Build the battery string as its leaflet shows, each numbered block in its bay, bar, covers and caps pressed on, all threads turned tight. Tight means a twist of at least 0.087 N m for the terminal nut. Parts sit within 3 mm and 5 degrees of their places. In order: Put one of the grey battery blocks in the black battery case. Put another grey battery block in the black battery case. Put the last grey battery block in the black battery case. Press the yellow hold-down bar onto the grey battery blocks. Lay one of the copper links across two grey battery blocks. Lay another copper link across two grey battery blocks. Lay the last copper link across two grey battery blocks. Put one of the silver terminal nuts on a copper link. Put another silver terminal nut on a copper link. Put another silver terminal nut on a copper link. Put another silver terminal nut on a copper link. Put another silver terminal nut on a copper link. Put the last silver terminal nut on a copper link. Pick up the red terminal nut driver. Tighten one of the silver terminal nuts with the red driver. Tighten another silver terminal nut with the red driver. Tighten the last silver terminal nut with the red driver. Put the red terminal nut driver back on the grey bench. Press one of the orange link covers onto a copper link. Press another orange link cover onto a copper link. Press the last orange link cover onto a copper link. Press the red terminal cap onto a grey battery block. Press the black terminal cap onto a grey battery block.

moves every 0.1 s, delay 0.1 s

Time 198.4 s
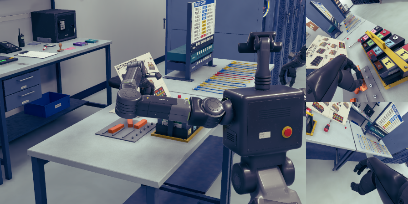C518 R673643768500600500453500588032t515524624i524571626m506570625r490540566l478539560e740635709 L499658734500600500460500408012t515472624i515435625m506455563r490458557l478459551e477626638

L561479503
L561479504500501499500
L563485503500501499500
L563493503e511473529
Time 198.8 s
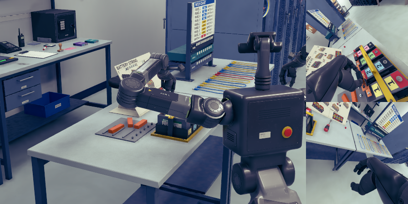C518 R673643768500600500453500588032t515524624i524571626m506570625r490540566l478539560e740635709 L525649736499600500458500409012t515472624i515435625m506455563r490458557l478459551e479617647

L553511503500501499500e510480527
L541527502e507491524
L524531500e503500516
L510526500
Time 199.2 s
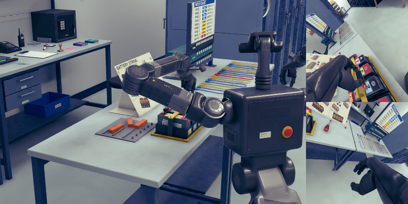C518 R673643768500600500453500588032t515524624i524571626m506570625r490540566l478539560e740635709 L548653737499600500457500410012t515472624i515435625m506455563r490458557l478459551e483609658

L502514500
hold
hold
hold
